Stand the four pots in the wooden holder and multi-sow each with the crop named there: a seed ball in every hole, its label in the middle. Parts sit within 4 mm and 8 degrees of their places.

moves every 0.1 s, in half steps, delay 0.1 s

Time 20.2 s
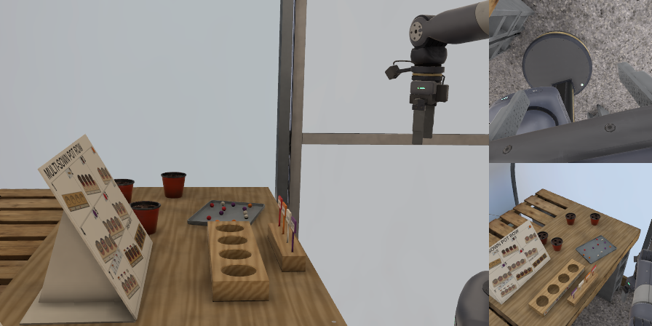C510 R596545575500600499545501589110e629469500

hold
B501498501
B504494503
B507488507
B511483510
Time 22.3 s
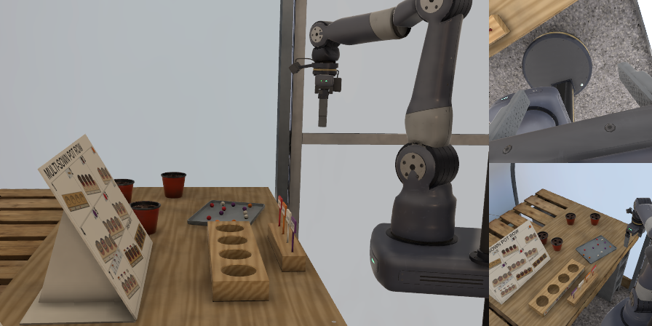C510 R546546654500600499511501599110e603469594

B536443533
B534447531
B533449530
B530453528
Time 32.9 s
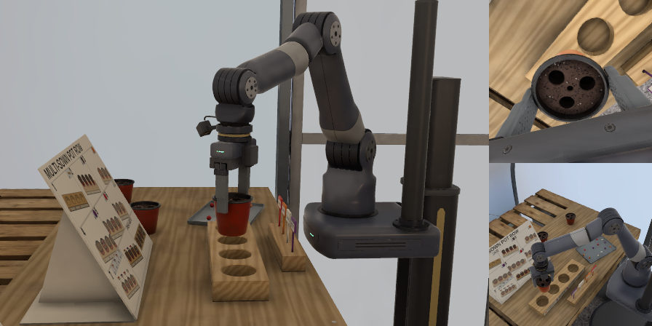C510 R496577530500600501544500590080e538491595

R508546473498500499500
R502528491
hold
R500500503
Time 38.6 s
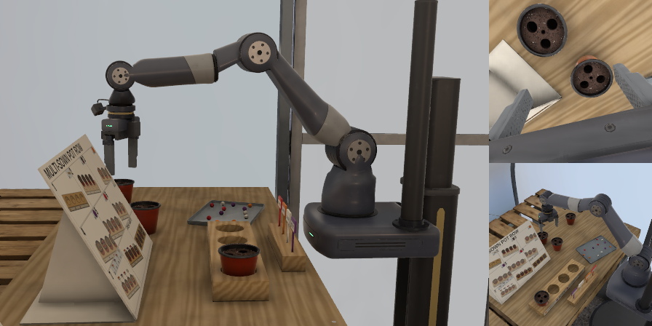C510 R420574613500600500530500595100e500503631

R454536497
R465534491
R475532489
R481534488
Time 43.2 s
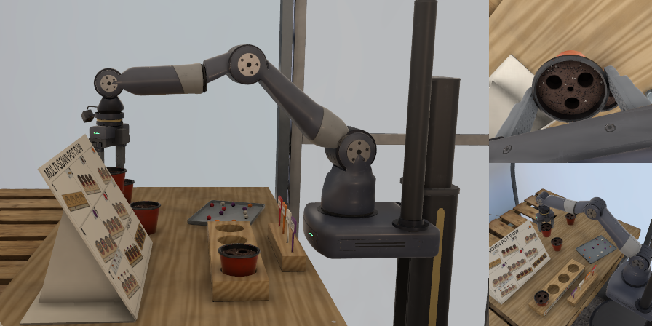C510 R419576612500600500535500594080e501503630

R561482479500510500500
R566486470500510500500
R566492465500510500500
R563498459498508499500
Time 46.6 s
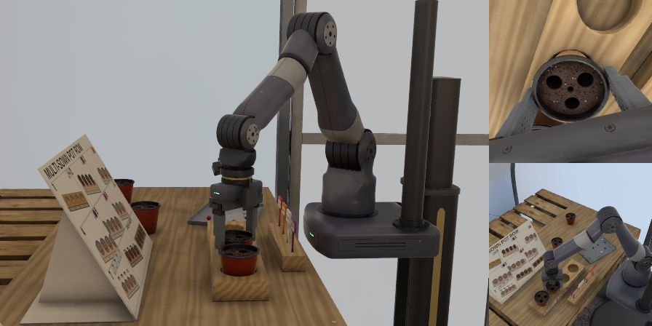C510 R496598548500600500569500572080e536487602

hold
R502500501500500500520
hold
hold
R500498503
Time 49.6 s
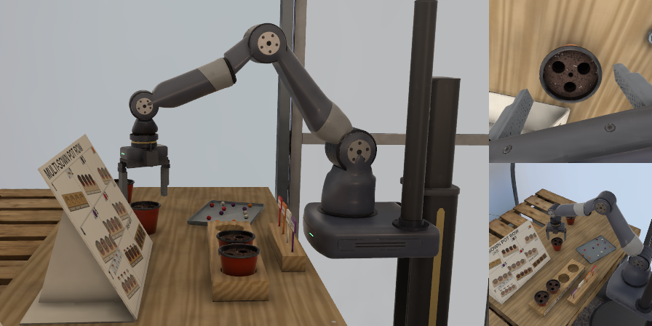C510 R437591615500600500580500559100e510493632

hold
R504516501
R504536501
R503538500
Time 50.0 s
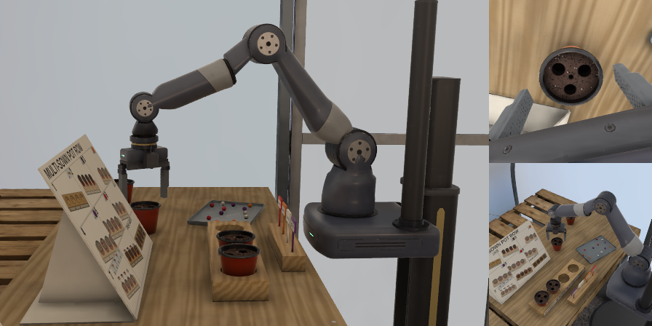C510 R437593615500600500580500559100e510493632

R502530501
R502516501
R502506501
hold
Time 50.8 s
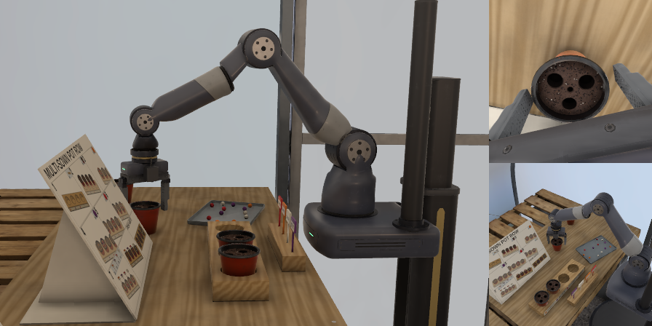C510 R437600615500600500581500559092e507496632

hold
hold
hold
R503494503499500502494
R504476501
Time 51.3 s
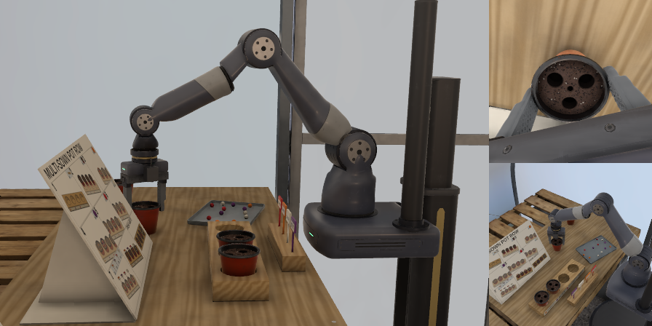C510 R437600615500600500581500559079e507495632

R508454497500498500500
R526438480500496500500
R546430466500492500500
R561438455500490500500
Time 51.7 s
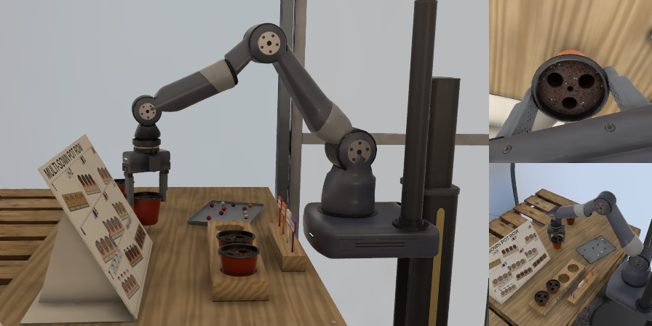C510 R440591613500600500580500560079e512491632

R570450447500488500500
R573462444500486500500
R577468440500486500500
R580476440500486500500
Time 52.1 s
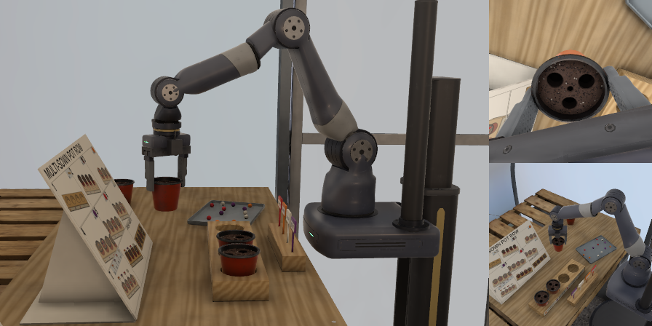C510 R455580602499600500574501567079e525482629

R581484438498486499500
R582490437498486499500
R580496440500486497500
R580504440500486497500
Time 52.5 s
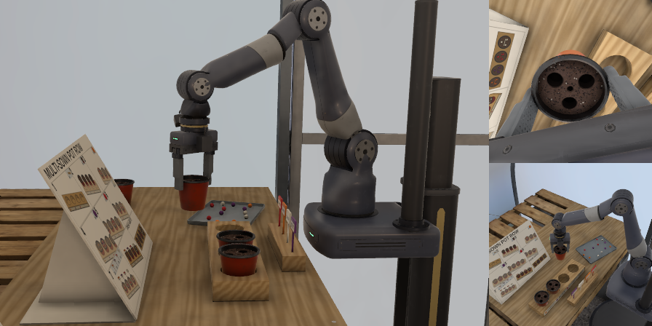C510 R475577587499600500566500576079e539477626

R576514441500486500500
R569528446499490502500
R557540457498494499500
R535540475498496499500
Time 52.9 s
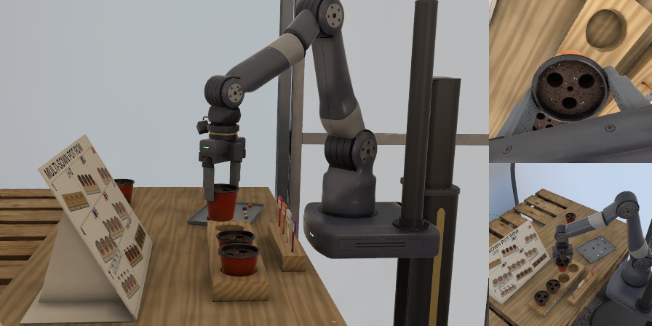C510 R491581575499600500559500581079e543476621

R514530491
R504514498
hold
hold
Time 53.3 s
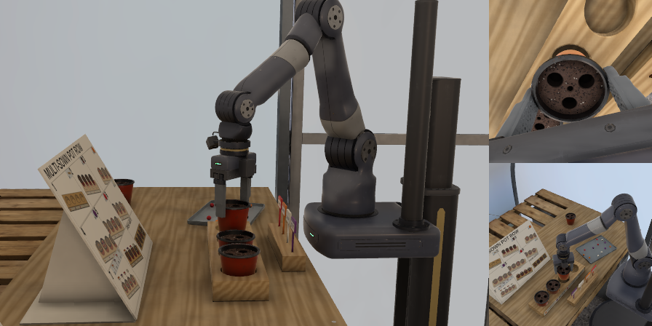C510 R494587572500600500558500582079e542477619

R500498503
hold
hold
R499500504
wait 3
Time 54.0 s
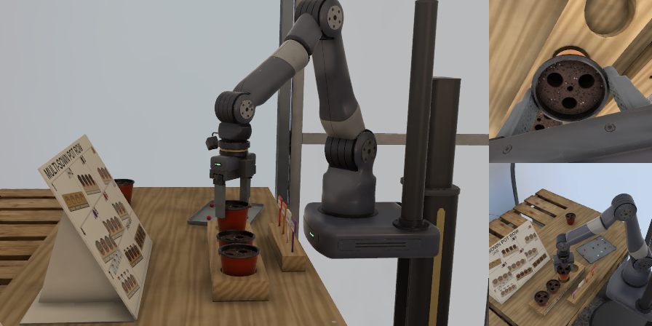C510 R494587573500600500558500582079e542477619

R503516500
R504532498
R501538498
R500534500
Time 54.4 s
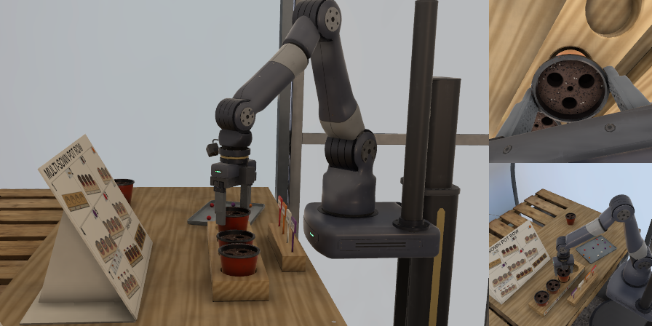C510 R494592572500600500558500582079e541478618

R500526503
R500516503
R503508503
R502502501
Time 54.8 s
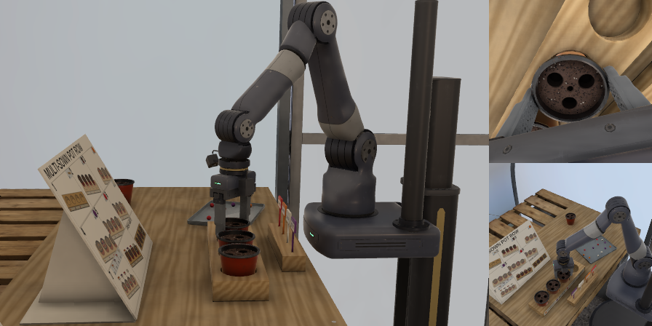C510 R494598572499600500558500582079e538480615

hold
hold
R502498501
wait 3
R500498503500500500521
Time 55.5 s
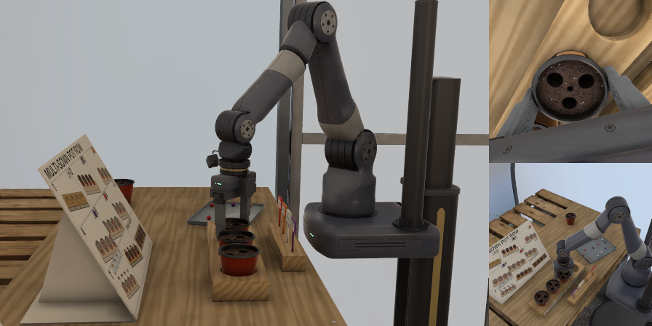C510 R494598572500600500558500582079e538480615

hold
hold
hold
hold
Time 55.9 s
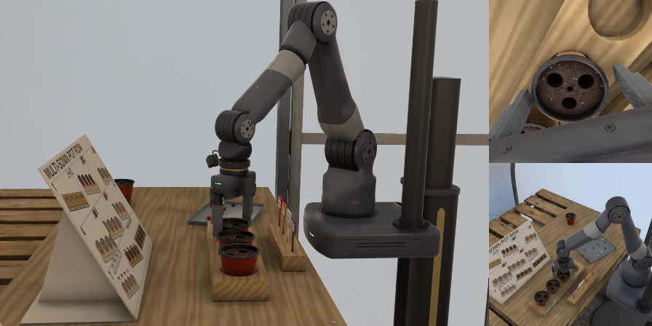C510 R494598572500600500558500582100e538480615

hold
R502492501
R502470501
R496448510
R483432528
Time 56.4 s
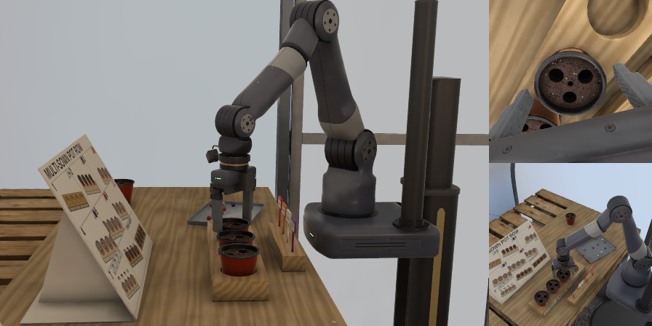C510 R494593572499600500558500582100e539479616

R467426546500498500500
R454436564500496500500
R448454574500494500500
R441462582500494500500
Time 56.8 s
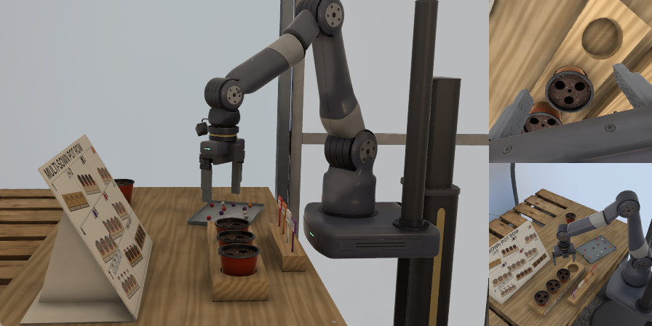C510 R484578585499600499555501583100e543475627

R440470583501492498500
R439476585503492500500
R437482586502492501500
R437484586502492501500
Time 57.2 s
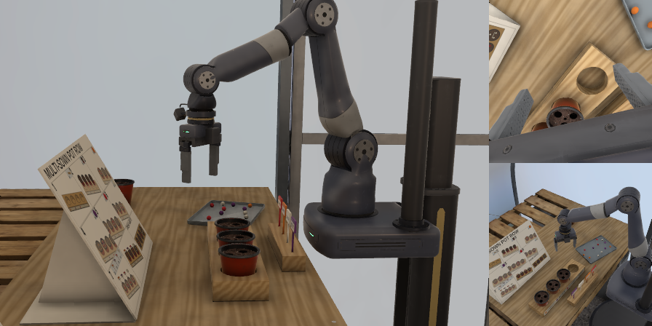C510 R470573603500600500550500586100e539475633

R437488586500492500500
R439492585500492500500
R440494586502492501500
R440494586502492501500
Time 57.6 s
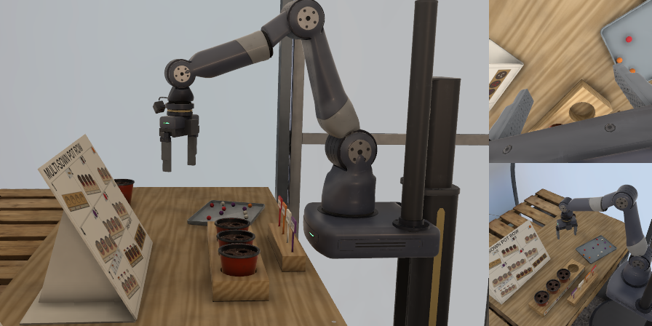C510 R456571621500600499545501589100e531478638

R437498586502492501500
R439500585502492501500
R440502583502492501500
R439506585502492501500
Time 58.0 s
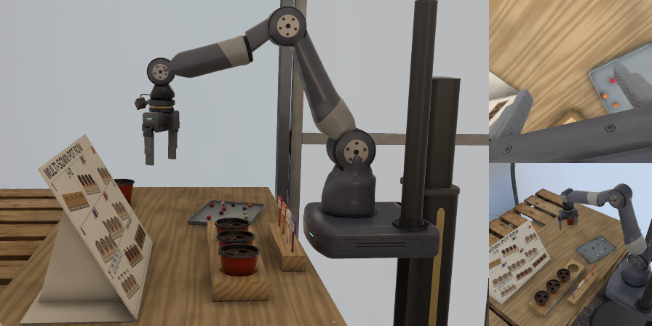C510 R442571639500600500539500592100e521483644

R439508587500492500500
R440510586500492500500
R439514585502492501500
R441520582502492501500
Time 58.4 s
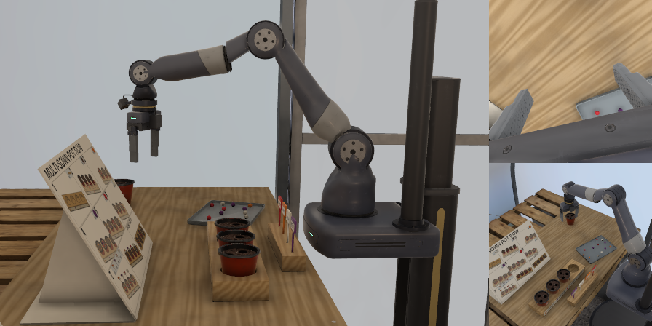C510 R427573658500600499533500594100e509493651

R441524582502492501500
R441530582502492501500
R447538576500494500500
R453550568
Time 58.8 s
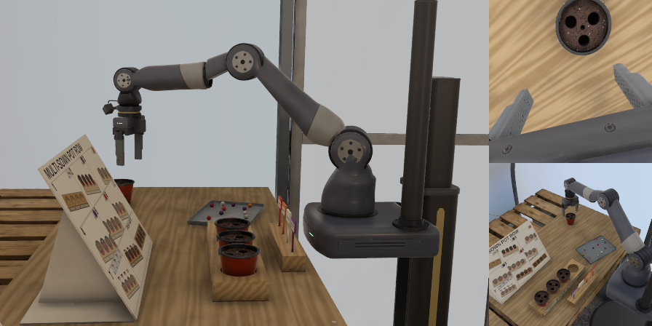C510 R414580675501600499527500596100e496509660

R462554552502498501500
R478548531
R492532512
R500514503
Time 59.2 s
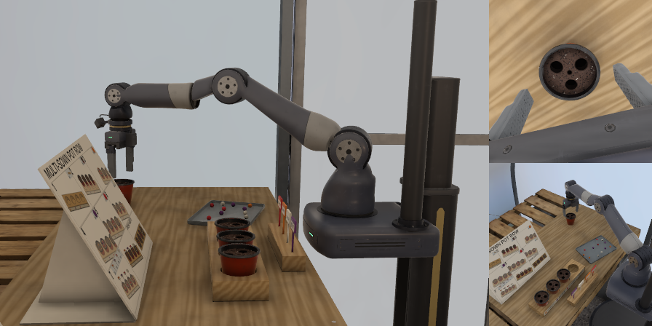C510 R408591683500600500526500596100e490521665

hold
hold
hold
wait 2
R504498498
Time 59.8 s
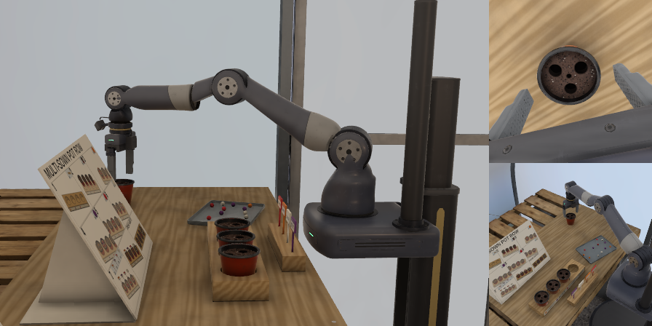C510 R408591683500600500526500596100e490521665

hold
hold
hold
R500516497
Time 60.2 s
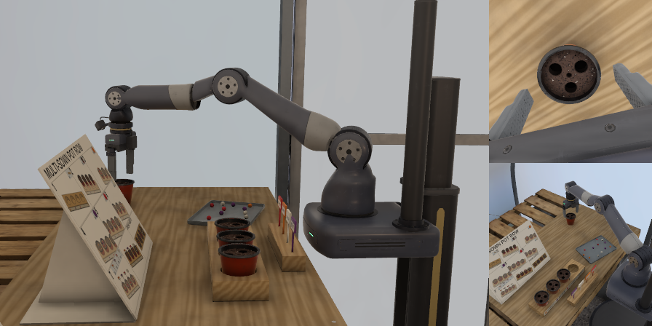C510 R408591683500600500526500596100e490521664

R500534497
R498538499
R500530500
R503516500
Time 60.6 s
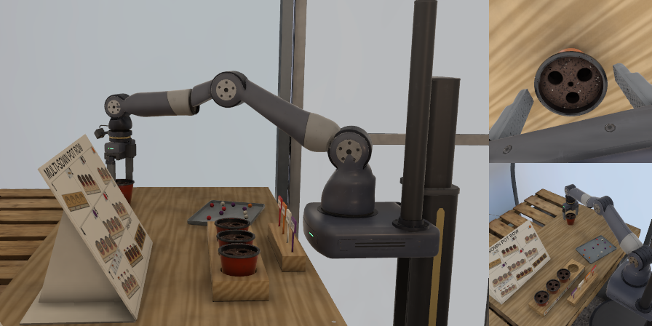C510 R408598682500600500527500596100e489523664

R503504500
hold
hold
R503498500500500500474
hold
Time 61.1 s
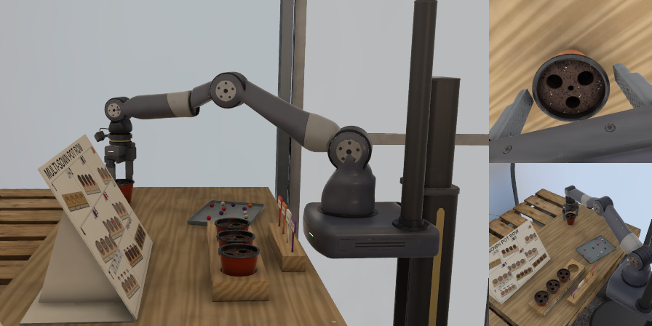C510 R408599682500600500526500596100e489524665

hold
hold
hold
hold
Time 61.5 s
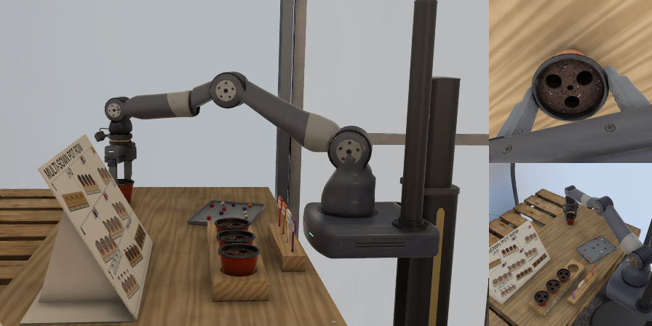C510 R408599682500600500526500596079e489523665

R503496500
R504476498
R509450492
R525432474500502500500
R543428455500506500500
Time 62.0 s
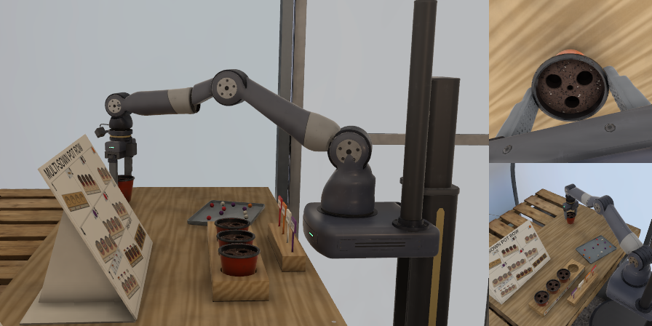C510 R409593681500600500527500596079e492517663

R556432440500510500500
R565444432500512500500
R568458429498512499500
R570464426498514499500
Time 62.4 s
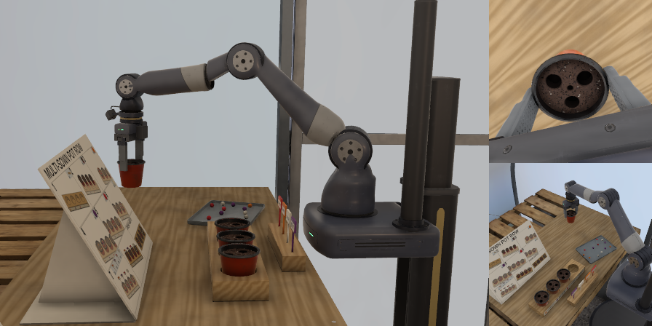C510 R422580668500600500534500594079e505497655

R572470425500514500500
R573474426500514500500
R575478424498514499500
R572482425498514499500
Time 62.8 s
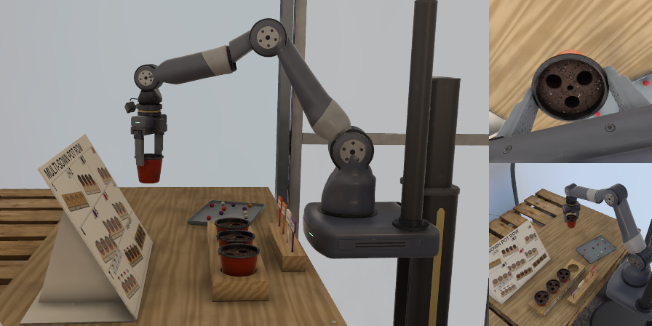C510 R438574651500600501544500590079e519484647

R572486425500514500500
R573488423500514500500
R573492423497514500500
R573496423497514500500
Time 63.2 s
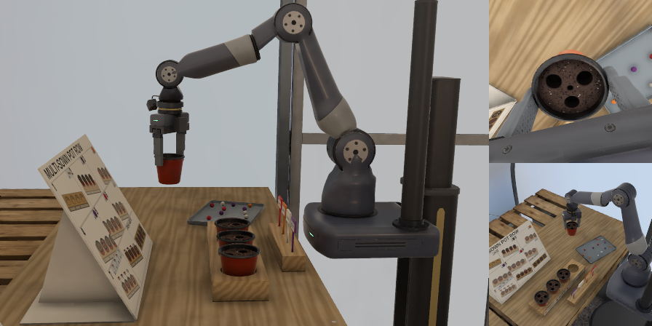C510 R452572637500600501552499585079e529479643

R575498424498514499500
R574502422498514499500
R573508423498512499500
R572512425500512500500
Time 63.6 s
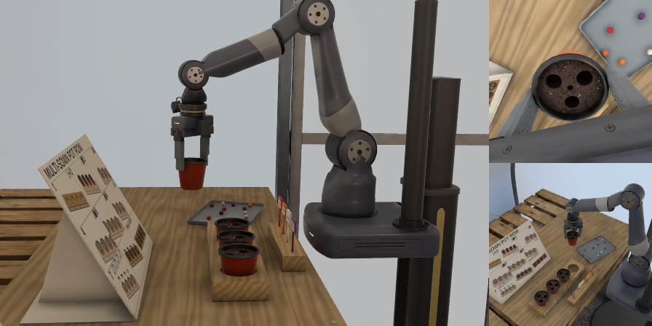C510 R471572618500600500562500578079e544473637

R570520426498514499500
R569528428498512499500
R560540438498508499500
R548548449498506499500
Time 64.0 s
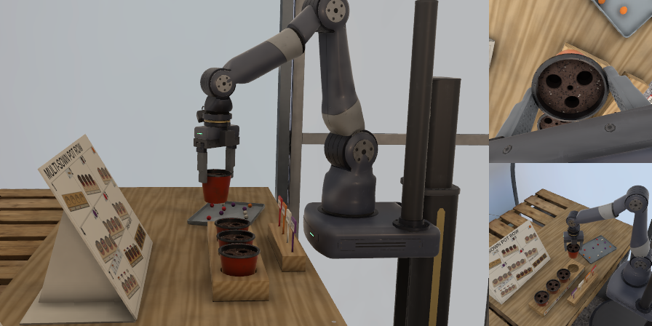C510 R485577603500600501569500572079e548472635

R531546468
R513534488
R504518498499500502500
hold
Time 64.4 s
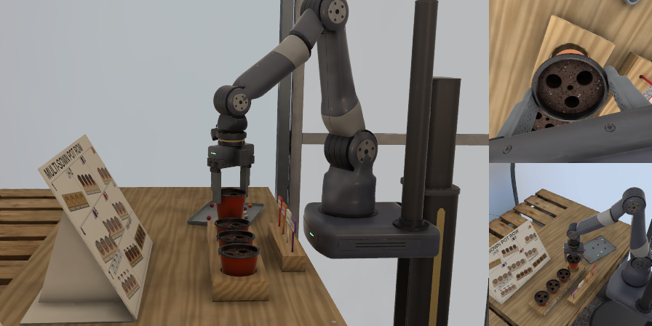C510 R492587596500600500571500571079e546473630

hold
hold
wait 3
R500500503
hold
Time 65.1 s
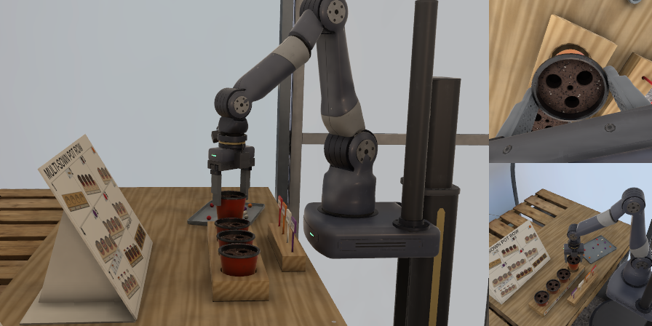C510 R492587596500600500571500571079e546473630

R500498503
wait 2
R501516498
R501534498500498500500
R501538498
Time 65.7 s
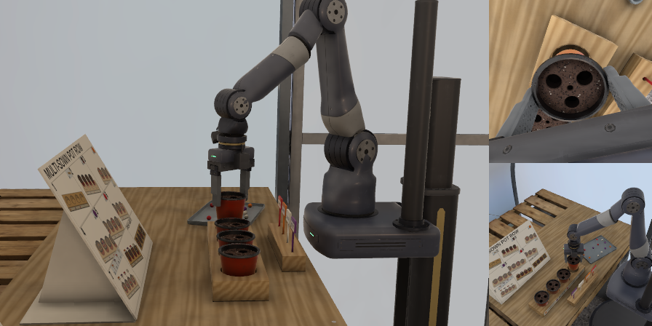C510 R492588596500600500571500571079e545474630

R500534500
R502526501
R502518501
R502508501
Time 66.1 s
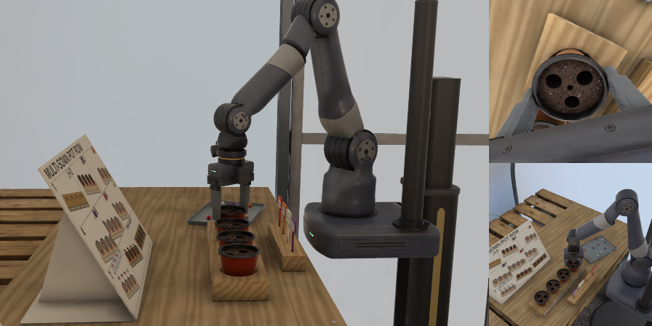C510 R492597595500600500570500571079e540476626

hold
hold
R502498501
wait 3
R500500503500500500521
hold
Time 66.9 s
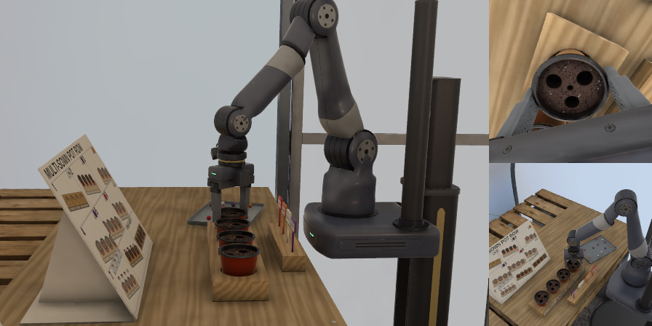C510 R492597595500600500570500571082e540476626

hold
hold
hold
hold
R502492501
